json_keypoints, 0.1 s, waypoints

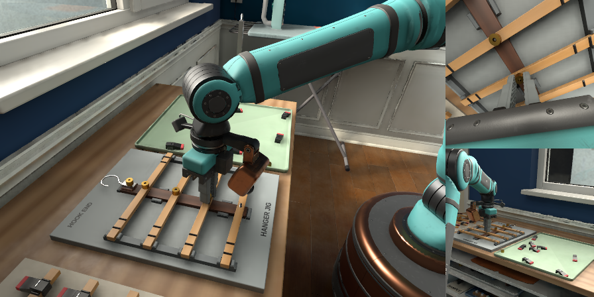R 804 308 52, 0 0 -100, -39 -92 0, 14. Base. Camera 739 763 467, 7 -83 -55, -99 -12 4
{"arm": {"points": [804.1, 307.1, 171.6, 810.8, 323.4, 51.7, 797.4, 291.8, 51.5]}, "base": [0.0, 0.0, 0.000]}

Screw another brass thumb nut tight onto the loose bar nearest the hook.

{"arm": {"points": [803.9, 307.1, 171.0, 819.0, 309.8, 51.1, 789.3, 304.7, 51.0]}, "base": [-0.2, -0.3, 0.000]}
